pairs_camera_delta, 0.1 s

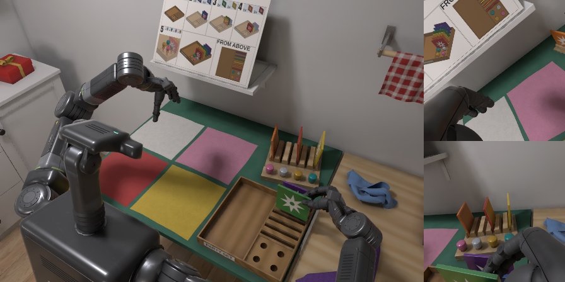R 284 175 988, -60 18 78, 56 -61 57, 2, tips 15 37 125, 23 55 125, 7 53 125, -10 43 56, -22 42 51. L -148 -105 1084, 3 74 67, -51 59 -63, 96, tips 15 12 123, 21 -106 124, 4 -106 125, -13 -107 122, -28 -104 102. Base. Camera 956, -3 -74 -67

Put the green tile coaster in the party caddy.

R: position x=+0 y=+2 z=+2 rotation rx=+0.0 ry=+0.0 rz=+0.1 grip=-2 thumb thumb_x=+1 thumb_y=+15 thumb_z=-5 index index_x=-1 index_y=-5 index_z=-2 middle middle_x=-1 middle_y=-8 middle_z=-4 ring ring_x=+0 ring_y=-1 ring_z=+0 little little_x=+0 little_y=+0 little_z=+0 | L: position x=+0 y=+0 z=+0
